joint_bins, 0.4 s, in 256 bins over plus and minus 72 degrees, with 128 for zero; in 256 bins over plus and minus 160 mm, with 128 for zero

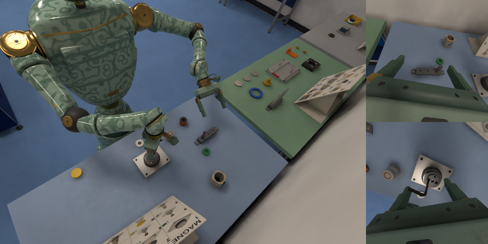R joints 69 -1 -53 65 100 -137 -115, 536 -8 123, 0 0 -100, 60 -80 0, 84. L joints 43 68 -49 117 45 -55 -115, 554 321 160, 82 -12 -56, -15 -99 0, 110. Torso joints 369. Base. Camera 846 -204 855, -38 42 -82, 63 77 10

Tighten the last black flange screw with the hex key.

126 127 132 129 125 124 54 104 128 128 128 128 128 128 128 254 128 128 128 128
